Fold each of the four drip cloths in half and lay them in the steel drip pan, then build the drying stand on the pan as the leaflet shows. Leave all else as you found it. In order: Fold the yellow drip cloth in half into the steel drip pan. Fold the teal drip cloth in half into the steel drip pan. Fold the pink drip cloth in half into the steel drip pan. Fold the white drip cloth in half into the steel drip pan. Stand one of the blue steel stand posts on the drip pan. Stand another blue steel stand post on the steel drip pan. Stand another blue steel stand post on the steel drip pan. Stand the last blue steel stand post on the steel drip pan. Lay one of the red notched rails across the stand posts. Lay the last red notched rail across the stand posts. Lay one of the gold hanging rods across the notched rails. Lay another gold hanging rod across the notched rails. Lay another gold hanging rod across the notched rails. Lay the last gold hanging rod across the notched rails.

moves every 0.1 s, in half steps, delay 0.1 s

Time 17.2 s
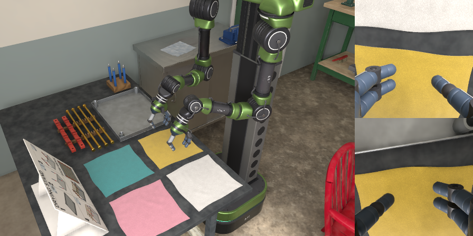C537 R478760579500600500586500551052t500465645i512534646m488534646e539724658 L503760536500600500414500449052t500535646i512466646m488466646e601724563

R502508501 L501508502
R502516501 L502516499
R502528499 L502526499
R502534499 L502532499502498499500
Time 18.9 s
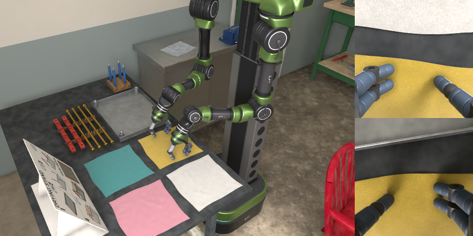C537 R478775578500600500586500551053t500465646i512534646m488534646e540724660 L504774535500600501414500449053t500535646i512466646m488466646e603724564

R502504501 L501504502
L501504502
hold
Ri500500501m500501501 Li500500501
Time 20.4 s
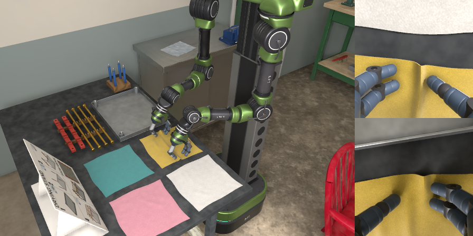C537 R478775578501600501586498551027t500480642i512525645m488522645e539724659 L504775535502600501414502449027t500520643i512473645m488478645e602724564

Rt500504500i500493499m500495500 Lt500498500m500503500
Rt500499502i500497501 Lt500505502i500501500m500497501
Rt500497503i500500502m500500502 Lt500510503i500497501m500493502
Rt500489503i500508502m500509502 Lt500511503i500496502m500492502
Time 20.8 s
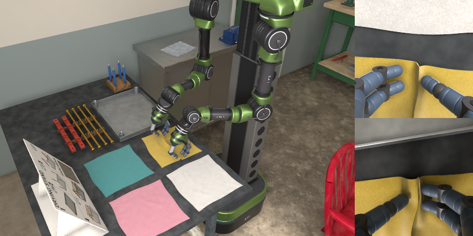C537 R478775578501600501586498551017t500484643i512519645m488517644e540724659 L504775535502600501414502449024t500519643i512476645m488479645e602724564

Rt500488502i500512502m500511502 Lt500510502i500495501
Rt500489502i500513502m500511502 Lt500509502i500495501m500495501
Rt500491501i500512501m500509501 Lt500509502i500495501m500496501
Rt500493501i500509501m500507501 Lt500508502i500496501m500496500
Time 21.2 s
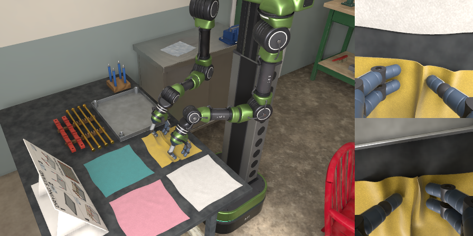C537 R478775578501600501586499551036t500473645i512527646m488526646e539724659 L503775535501600501414502449036t500526645i512473646m488473647e602724564

R500500500t500494501i500507501m500507501 L500500500t500508502m500496500
Rt500495501 L500500500t500508502i500497501
R500500500 L500500500m500501500
Ri500501501 Lt500507501i500501500
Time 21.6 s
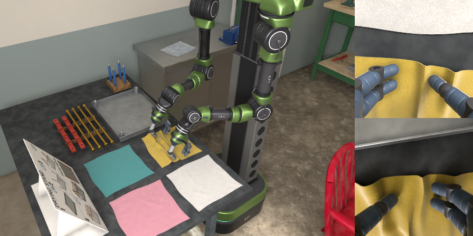C537 R478775578501600501586499551046t500469646i512532647m488531647e539724659 L503774535501600501414502449042t500530646i512470647m488470647e602724564

Rt500499500m500501500
Ri500499500 Lt500505500
Rt500497500i500501500m500502500
R502504501t500499500m500500499 L500506500t500502500
Rt500505500i500495500m500495500 Lt500496500i500506500m500505500
Rt500505500 L501506502t500495500
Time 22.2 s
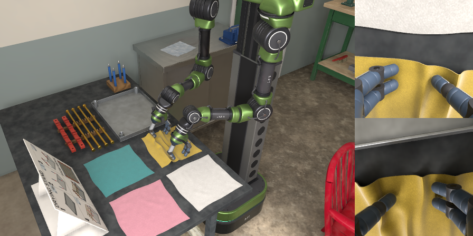C537 R478775578501600501586499551045t500468646i512532647m488530647e539724659 L503774535501600501414501449041t500531646i512472647m488474647e602724564

Ri500494500 L502506501t500495500m500505500
Rt500506500m500495500 Lt500494500i500507499m500505500
Rt500506500i500494500m500494500 Lt500499500m500505500
Ri500498500 Li500507499m500505500
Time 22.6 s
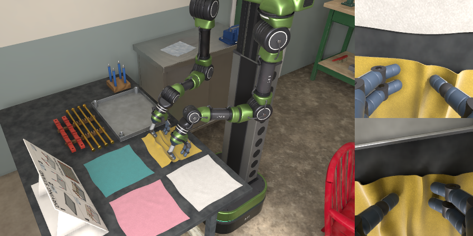C537 R478775578501600501586499551038t500472646i512531647m488525647e539724659 L503774535501600501414501449034t500529646i512477647m488479647e601724564

Rt500506500m500495500 Li500506500m500505500
Rt500506500i500498499m500494500 Li500505500m500505500
Rt500506500 Li500505500m500505500
Rt500507499m500494499 Li500506500m500505500
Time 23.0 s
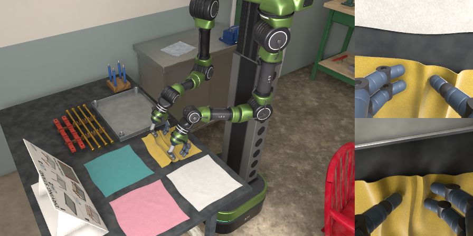C537 R478774578501600501586499551031t500476646i512530647m488519647e539724659 L503774535501600501414501449030t500530646i512480647m488484647e602724564

Rt500507499m500494500 Lm500505500
R503506503t500507499 Li500502499m500505500
Rt500506500m500495500 Lm500505500
Rt500505500m500494500 Lm500505500
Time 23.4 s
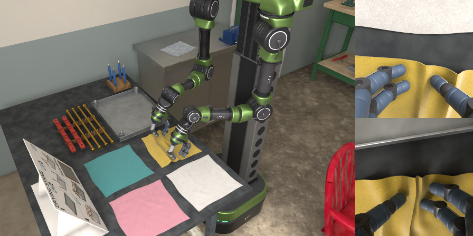C537 R478775578501600501586499551022t500483646i512529646m488515647e539724659 L503774535501600501414501449027t500530646i512481647m488490647e602724564

Rt500505500m500499500 Lm500505500
Rt500506499 Lm500506500
Rt500506499 Lm500506500
Rt500506500 Lm500506499
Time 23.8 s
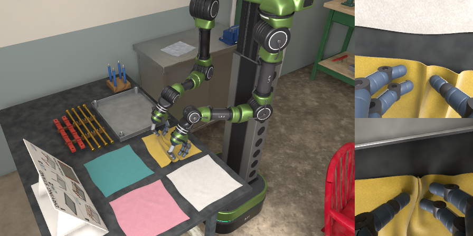C537 R478775578501600501586499551015t500489645i512529646m488515647e539724659 L503774535501600501414501449025t500530646i512482646m488494648e602724564

Lt500492498i500505499m500506497
Rt500504500 Lt500481494i500513496m500513493
Rt500505500 Lt500473490i500519493m500517490
Rt500505500m500499500 Lt500476491i500517493m500516492
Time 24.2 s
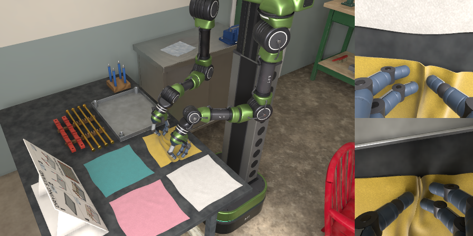C537 R478775578501600501586499551013t500492646i512529646m488516647e539724659 L503775535501600501414502449001t500516642i512492643m488504642e602724564

Rt500506500 Lt500484494i500512495m500513494
Rt500503499i500499500m500497499 Lt500485494m500514494
Rt500512493i500490498m500490496 Lt500484494i500507498
Rt500521487i500482495m500483493 Lt500484493
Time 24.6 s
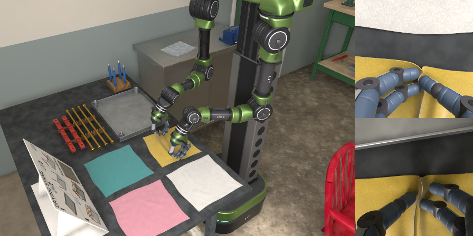C537 R478775578501600501586499551004t500499644i512526646m488512646e539724659 L503775535501600501414502449000t500515642i512498642m488504644e602724564

Rt500523485i500479494m500481492 Lt500483493i500508497m500515492
Ri500484495
Ri500491497 Li500508496
Rt500518489 Lt500482492i500509496
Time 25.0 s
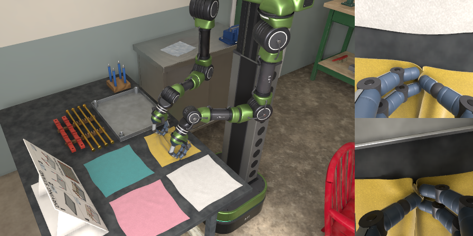C537 R478775578501600501586498551000t500502642i512515643m488512645e539724659 L504775535501600501414502449000t500515643i512499642m488504644e602724564

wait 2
Rm500481492 L501498502m500514492
L501496502t500488495i500502498m500506496
Lt500501500i500488502m500487501
L500494500t500511503i500477504m500477502
L502492501t500514503i500475504m500471502
L503488503499500502500i500483503m500477502
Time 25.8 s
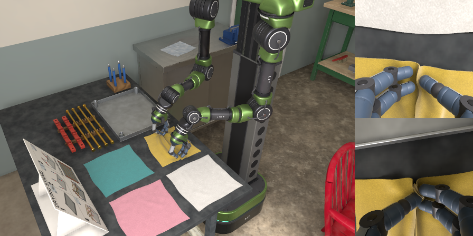C537 R478775578501600501586498551000t500502642i512515643m488512645e539724659 L503774535502600501414502449021t500522645i512481646m488486646e601724564

L504490505i500492501m500487501
Lt500502500
Lm500499500
hold
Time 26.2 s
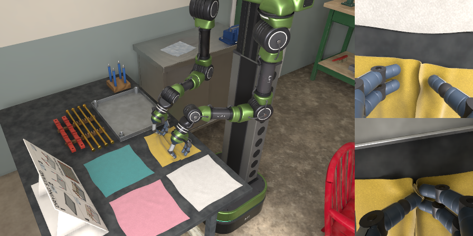C537 R478775578501600501586498551000t500502642i512515643m488512645e539724659 L504773536501600501414501449037t500528645i512474647m488474646e602724564

hold
hold
hold
L500500500
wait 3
L501502502
L503506503
L503510503500502500500
L506512505
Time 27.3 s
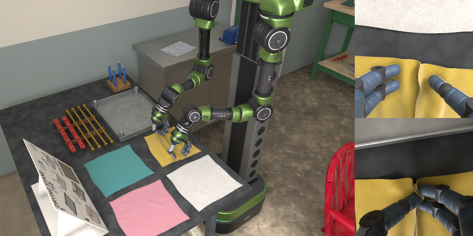C537 R478775578501600501586498551000t500502642i512515643m488512645e539724659 L504774536501600501414501449037t500528645i512474647m488474646e602724564

hold
hold
hold
Lt500496500i500504500m500504500
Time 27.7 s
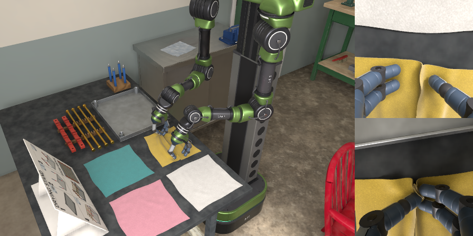C537 R478775578501600501586499551000t500502642i512515643m488512645e539724659 L504775536500600500414500449037t500528645i512474646m488474646e603724564

hold
Lm500504500
Lt500501500i500505500m500504500
Lt500501500m500504500
Lm500504500
L502506501500500500500i500501500m500504500
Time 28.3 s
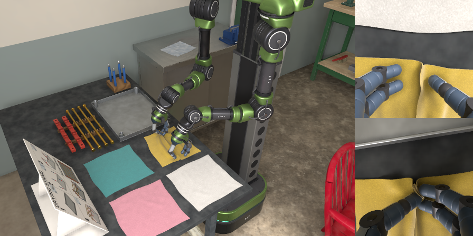C537 R478775578501600501586499551000t500502642i512515643m488512645e539724659 L504775536500600500414501449033t500529645i512476647m488480646e603724564

Lm500504500
Lm500504500
Lm500504500
Lm500504500
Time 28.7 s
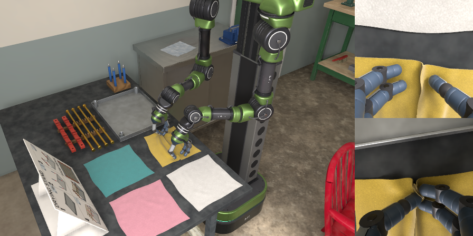C537 R478775578501600501586499551000t500502642i512515643m488512645e539724659 L504775536500600500414500449031t500529645i512475646m488484646e603724564

Lm500504500
Lm500505500
Lm500505500
Lm500505500
Lt500495499i500503499m500504498
Lt500485496i500511497m500511495
Lt500476491i500518494m500518491
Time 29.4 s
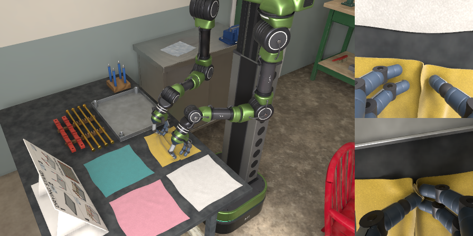C537 R478775578501600501586499551000t500502642i512515643m488512645e539724659 L504775536500600500414500450028t500528645i512477646m488488646e603724564

Lt500476490i500519494m500517492
Lt500483493i500515495m500513495
Lt500488496i500509498m500511497
Lm500512496
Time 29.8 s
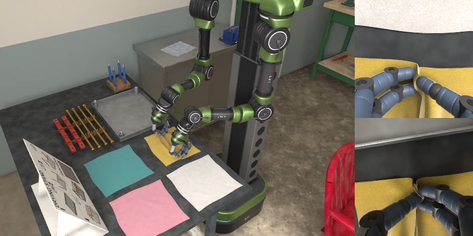C537 R478775578501600501586498551000t500502642i512515643m488512645e539724659 L504775536500600500414501449000t500511640i512494641m488499642e603724564

Lt500487495i500507498m500513495
Lt500486494i500508497m500514494
Lt500485494
Lt500485493i500508497m500515493
Lt500484493i500509497
Li500509496
Lm500516493
R501498502 L500498500t500483492i500510495
R501488502 L501490502m500516492
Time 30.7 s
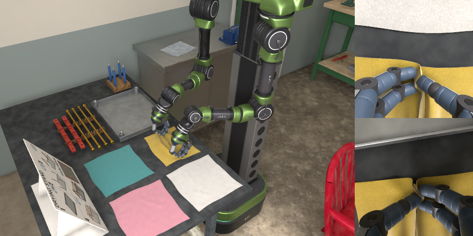C537 R478775578501600501586499551000t500502642i512515643m488512645e539724659 L504775536500600500414500449000t500512642i512495643m488500644e603724564

R498478501500502500500 L501480502
R498470501 L502470501500498500500i500510496
R498464501498504501500 L502462501
R500460500501504502500 L502458501m500517491
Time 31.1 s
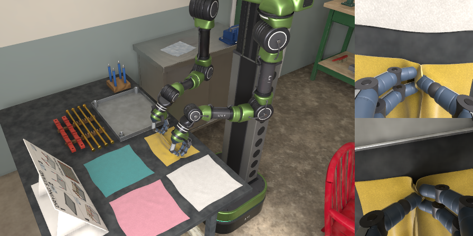C537 R478771578501600501587499550000t500502642i512515643m488512645e539724659 L504771536500600500414501449000t500512642i512495643m488500645e603724564

R500456500501504502500 L503456503t500482491
R498454499501504502500 L501454504500498500500
R498452501500504500500 L501450502
R498450499500504500500 L501448502
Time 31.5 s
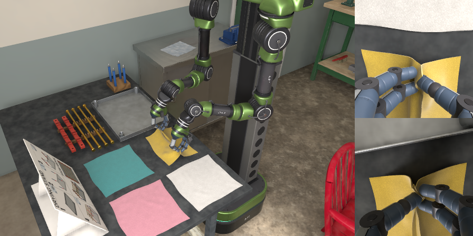C537 R477763578501600500588499547000t500502642i512515643m488512645e538724657 L504763536500600500415500448000t500512642i512495643m488501645e602724564

R498446501500504500500 L502446501500498500500
R498446501500506500500 L503446503
R498444501 L503446503
R498446501500506500500 L503446503499498498500
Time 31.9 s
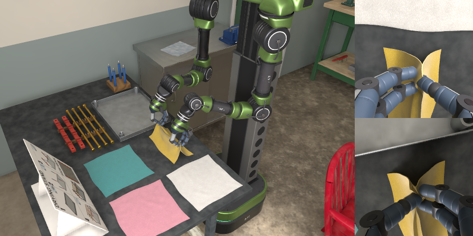C537 R477755578501600500589499545000t500502642i512515643m488512645e537724655 L504755537500600500415500447000t500512642i512495643m488501645e600724563

R498446499 L501444504
R498446499500506500500 L501444504500498500500
R498448499 L501446504500498500500
R498448501500504500500 L502448501
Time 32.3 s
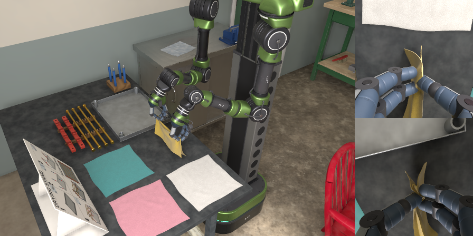C537 R476745577501600500591499542000t500502642i512515643m488512645e535724652 L504745537500600500416500446000t500512642i512496643m488501645e597724563

R498450501500504500500 L502450501498498501500
R498452501500504500500 L502452501
R498456501500504500500 L503456503500498500500
R498458501501504502500 L503458503
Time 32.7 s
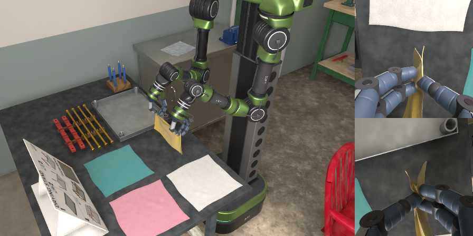C537 R475739577500600500591500541000t500502642i512515643m488512645e533724648 L505738537500600500416500446000t500512642i512496643m488501645e594724562

R498464501 L501462502
R500468500500504500500 L501468502500498500500
R500474500 L502476501
hold
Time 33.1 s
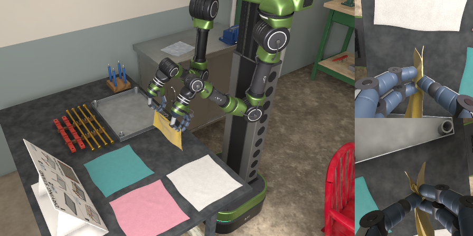C537 R475733577500600500592500539000t500502642i512515643m488512645e531724645 L504733537500600500417500445000t500512642i512496643m488501645e591724561

L502492501
hold
hold
hold
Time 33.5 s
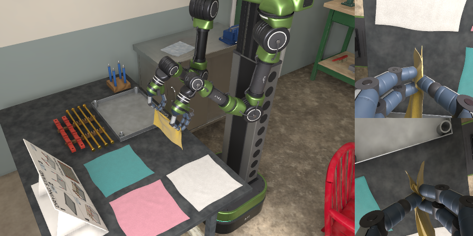C537 R475732577500600500592500539000t500502642i512515643m488512645e530724645 L505732538500600500417500445000t500512642i512496643m488501645e590724561

hold
hold
hold
hold
B500495500
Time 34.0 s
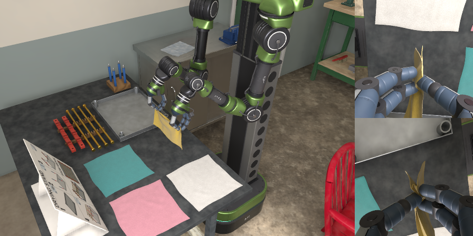C537 R475732577500600500592500539000t500502642i512515643m488512645e530724645 L505732538500600500417500445000t500512642i512496643m488501645e590724561

B500485500
B500472500
B500460499
B500449499
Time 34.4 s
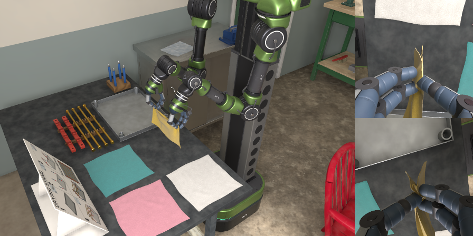C537 R470732584500600500592500539000t500502642i512515643m488512645e525724653 L499732545500600501417500445000t500512642i512495643m488501645e584724569

B500441499
B500436499
B500434498
B500435499
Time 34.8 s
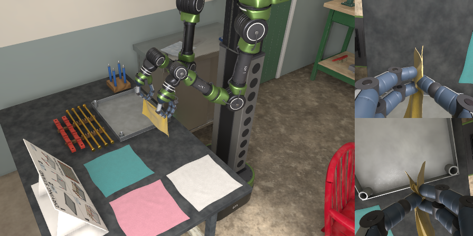C537 R453732610500600500592500538000t500502642i512515643m488512645e510724674 L482732570500600500416500445000t500512642i512495643m488501645e570724590

B500438499
B500443499
B500450499
B500460499
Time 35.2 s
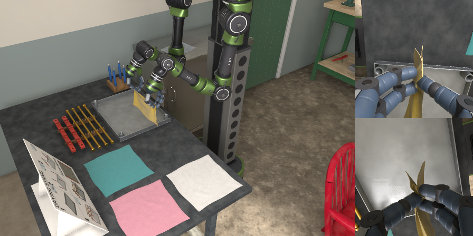C537 R439733629501600499593500538000t500502642i512515643m488512645e497724694 L469732589500600500416500445000t500512642i512495643m488501645e556724610

B500472499
B500486500
hold
hold
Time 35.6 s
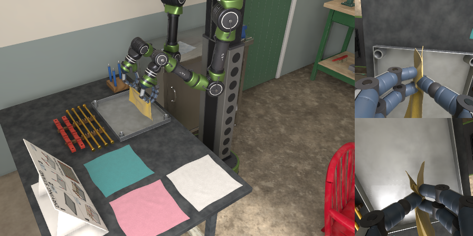C537 R436733633501600499593500538000t500502642i512515643m488512645e493723700 L466732594500600500416500445000t500512642i512495643m488501645e552724616

hold
hold
hold
hold
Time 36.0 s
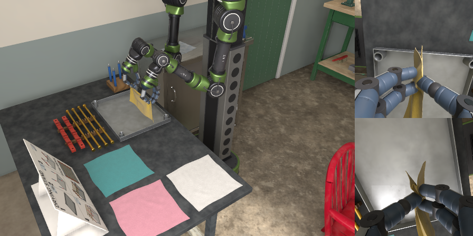C537 R437732633500600500593500538000t500502642i512515643m488512645e493724700 L466732593500600500416500445000t500512642i512495643m488501645e552724616

hold
hold
R500500500 L500500500
R487502498 L487502498
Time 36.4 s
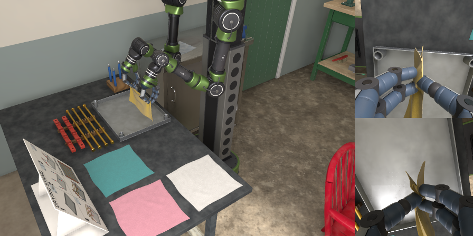C537 R437732633500600500593500538000t500502642i512515643m488512645e493724700 L466732593500600500416500445000t500512642i512495643m488501645e552724616

R468504497 L470506498
R451508495 L453508495
R438510493 L440512494
R429514493 L429514491
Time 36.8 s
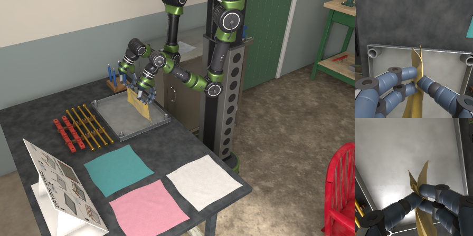C537 R430734632501600500593499538000t500502642i512515643m488512645e490723698 L459733592500600500416500445000t500512642i512495643m488501645e546723615

R423514491 L423514491
R418514490 L418514490
R414514489 L416516491
R412516490 L414516491
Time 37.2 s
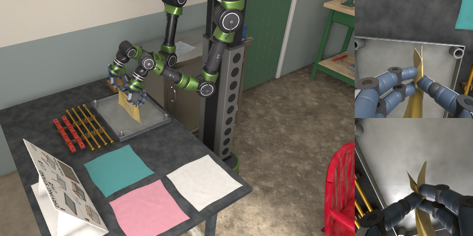C537 R417736630501600500593499538000t500502642i512515643m488512645e484722693 L446736590500600500416501445000t500512642i512495643m488501645e536721613

R412516490501498502500 L414516489501498502500
R414516489 L416516491
R416514489 L418516490
R421512492 L424514491
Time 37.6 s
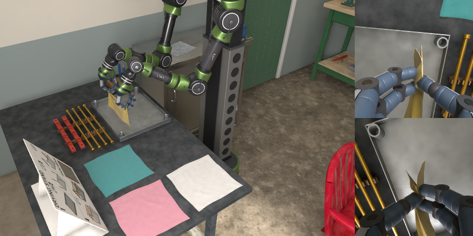C537 R400740628501600501592499539000t500502642i512515643m488512645e476719688 L430740588500600501417501445000t500512642i512495643m488501645e525717612

R429512491 L429512491
R438510493 L440510492
R448510494 L448512494
R466518497 L468518497
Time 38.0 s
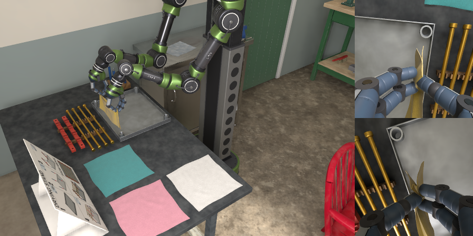C537 R390742626501600501592499539000t500502642i512515643m488512645e469716685 L420742587500600501417501445000t500512642i512495643m488501645e516713610

R485528500 L485528500
R509536508497500505500 L509536508497500503500
R525536516494500508500 L525538516494500508500
R535534521493500510500 L535534521493500510500
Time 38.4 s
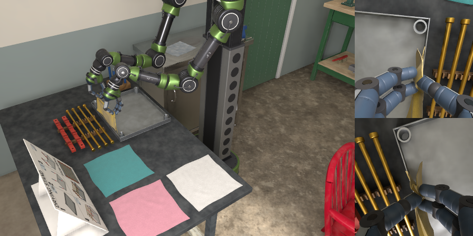C537 R390748628498600499592502539000t500502642i512515643m488512645e471717687 L420748588498600499417498445000t500512642i512495643m488501645e518713611

R538526522493500510500 L538526522493500510500
R536522525493500510500 L538522524493500510500
R536520523495500510500 L536520523493500510500
R534522524495500510500 L536522523493500510500
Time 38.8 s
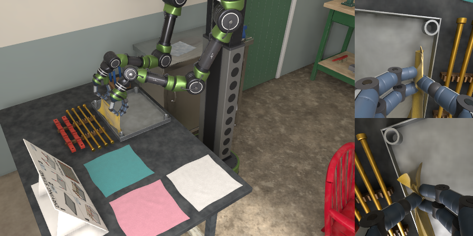C537 R395751631493600495592508538000t500502642i512515643m488512645e480721693 L425751591493600495417491445000t500512642i512496643m488501645e527718614

R536522523493500510500 L536522523495500510500
R536524523493500510500 L536524523495500510500
R534524524493500510500 L535526521495500510500
R533526522493500510500 L533526522493500510500
